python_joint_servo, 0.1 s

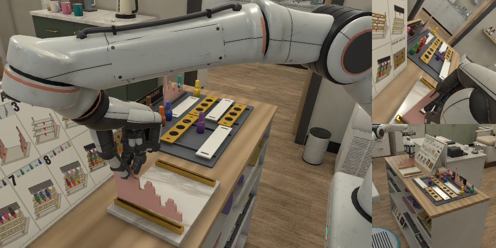R joints -39 46 53 -83 140 72, 603 289 134, -7 -6 -100, 0 -100 6, 0, tips 21 56 176, 33 77 178, 9 76 178, -14 61 79, -31 59 73. Torso joints 450. Base. Camera 299 673 509, 36 -79 -49, -90 -44 4
arm.servo_j([-0.680, 0.804, 0.932, -1.455, 2.437, 1.248])
arm.gripper.move(0.000)
arm.move_thumb(0.021, 0.056, 0.176)
arm.move_index(0.033, 0.077, 0.178)
arm.move_middle(0.009, 0.076, 0.178)
arm.move_ring(-0.014, 0.061, 0.079)
arm.move_little(-0.031, 0.059, 0.073)
torso.move(0.450)
base.move(0.000, 0.000, 0.000)

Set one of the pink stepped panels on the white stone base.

arm.servo_j([-0.680, 0.807, 0.931, -1.451, 2.433, 1.254])
arm.move_thumb(0.023, 0.078, 0.168)
arm.move_index(0.030, 0.065, 0.173)
arm.move_middle(0.008, 0.067, 0.173)
arm.move_ring(-0.015, 0.061, 0.079)
arm.move_little(-0.030, 0.058, 0.074)
